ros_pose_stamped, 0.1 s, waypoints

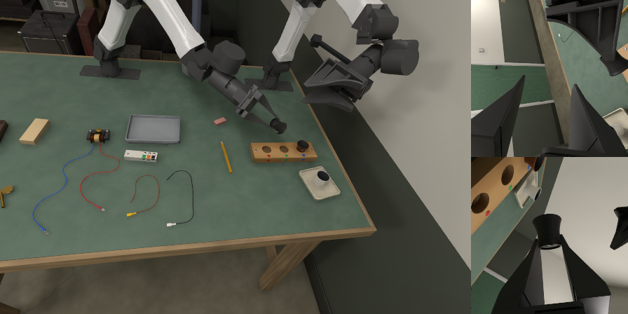R 422 210 982, 61 76 -25, -38 55 75, 27. L 441 261 1098, 49 -76 -42, -27 32 -91, 60. Camera 932 -14 1427, -64 18 -75, 10 98 15
right_pose: {position: {x: 0.4223, y: 0.2104, z: 0.9817}, orientation: {x: -0.006, y: 0.790, z: 0.475, w: 0.387}}
right_gripper: {position: 0.0273}
left_pose: {position: {x: 0.4405, y: 0.2608, z: 1.0984}, orientation: {x: -0.260, y: 0.802, z: -0.520, w: 0.140}}
left_gripper: {position: 0.0602}

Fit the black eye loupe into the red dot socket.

right_pose: {position: {x: 0.4373, y: 0.2139, z: 1.0039}, orientation: {x: 0.102, y: 0.717, z: 0.585, w: 0.364}}
right_gripper: {position: 0.0259}
left_pose: {position: {x: 0.4412, y: 0.2604, z: 1.0985}, orientation: {x: -0.260, y: 0.802, z: -0.519, w: 0.140}}
